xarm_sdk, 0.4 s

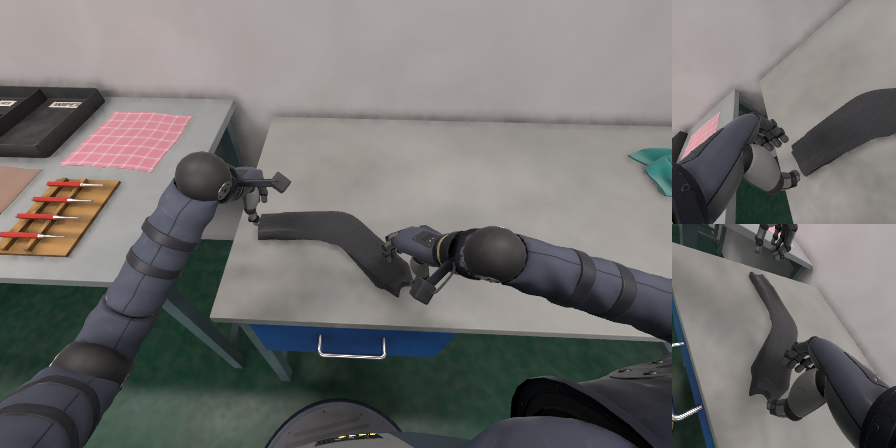R 379 -205 858, 4 1 -100, 93 38 4, 56, tips 15 11 124, 21 82 125, 4 82 125, -12 83 122, -27 85 110. L 563 62 899, 3 -1 -100, -97 24 -3, 46, tips 15 -16 124, 21 -77 125, 4 -78 126, -12 -78 122, -28 -80 110. Base. Head -12 52. Camera 124 -16 1374, 60 -13 -79, -21 -98 0
right.set_servo_cartesian([378.8, -204.6, 858.3, 177.9, 0.4, 112.2])
right.set_gripper_position(498)
right.move_thumb(15.1, 11.1, 124.2)
right.move_index(20.6, 82.4, 125.2)
right.move_middle(4.1, 82.4, 125.1)
right.move_ring(-12.1, 82.9, 121.7)
right.move_little(-27.1, 84.5, 109.5)
left.set_servo_cartesian([563.3, 61.9, 899.0, -178.3, -0.1, -103.6])
left.set_gripper_position(410)
left.move_thumb(15.1, -16.2, 124.4)
left.move_index(20.7, -77.5, 125.5)
left.move_middle(4.2, -77.5, 125.6)
left.move_ring(-12.4, -77.8, 121.8)
left.move_little(-27.7, -80.0, 109.5)
base.move(0.0, 0.0, 0.0)
head.move(-12.0, 51.9)

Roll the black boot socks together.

right.set_servo_cartesian([373.5, -203.4, 846.4, 177.6, 0.0, 113.9])
right.set_gripper_position(365)
right.move_thumb(15.2, 19.3, 124.3)
right.move_index(20.6, 75.5, 125.2)
right.move_middle(4.1, 75.5, 125.1)
right.move_ring(-12.1, 74.8, 121.8)
right.move_little(-27.1, 77.7, 109.6)
left.set_servo_cartesian([563.4, 61.8, 898.8, -178.3, -0.1, -103.6])
left.set_gripper_position(412)
left.move_thumb(15.3, -15.7, 124.5)
left.move_index(20.6, -77.4, 125.5)
left.move_middle(4.0, -78.2, 125.2)
left.move_ring(-12.4, -77.9, 121.7)
left.move_little(-27.7, -80.2, 109.5)
head.move(-11.9, 51.9)
